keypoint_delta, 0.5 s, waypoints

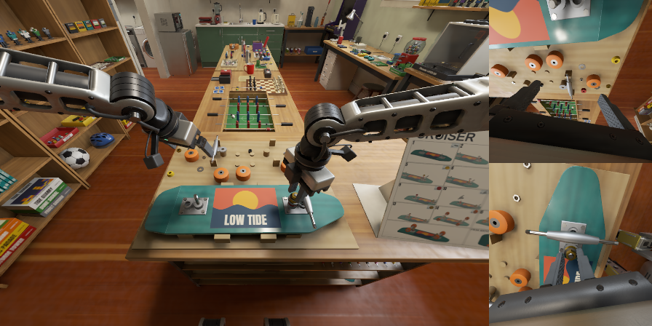R 138 365 250, 0 100 0, 36 0 -93, 24. L -152 299 357, 14 88 45, -95 0 31, 110. Base. Head 0 45. Camera 469, 0 71 71, 100 0 0

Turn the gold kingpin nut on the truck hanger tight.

R499499500474500463530500537 L500500500 B500500500 E499500
